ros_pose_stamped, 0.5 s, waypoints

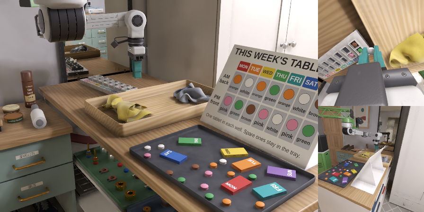R 764 51 112, 0 0 -100, -65 -76 0, 17. Base. Camera -364 -707 464, 81 47 -34, 50 -87 0
pose: {position: {x: 0.7637, y: 0.0513, z: 0.1118}, orientation: {x: 0.937, y: -0.348, z: -0.001, w: 0.002}}
gripper: {position: 0.0175}
base: {forward: 0.0000, left: 0.0000, turn_left: 0.000}

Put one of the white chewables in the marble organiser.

pose: {position: {x: 0.8153, y: 0.1445, z: 0.0739}, orientation: {x: 0.938, y: -0.348, z: 0.000, w: -0.001}}
gripper: {position: 0.0000}
base: {forward: 0.0001, left: 0.0000, turn_left: 0.000}
